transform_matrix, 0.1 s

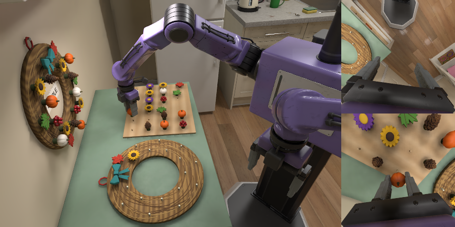R 375 -605 75, 0 0 -100, -5 100 0, 38. L 383 54 253, 0 0 -100, 0 100 0, 94. Base. Camera 769 146 738, -49 -59 -64, -74 67 -5
right matrix: -0.999 -0.049 0.000 0.375 -0.049 0.999 0.000 -0.605 0.000 0.000 -1.000 0.075; gripper: 0.038
left matrix: -1.000 -0.002 0.000 0.383 -0.002 1.000 0.001 0.054 0.000 0.001 -1.000 0.253; gripper: 0.094
base: 0.000 0.000 0.000

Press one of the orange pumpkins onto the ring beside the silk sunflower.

right matrix: -0.999 -0.049 -0.002 0.393 -0.049 0.999 0.000 -0.572 0.002 0.000 -1.000 0.113; gripper: 0.000
left matrix: -1.000 -0.002 0.000 0.383 -0.002 1.000 0.000 0.054 0.000 0.000 -1.000 0.253
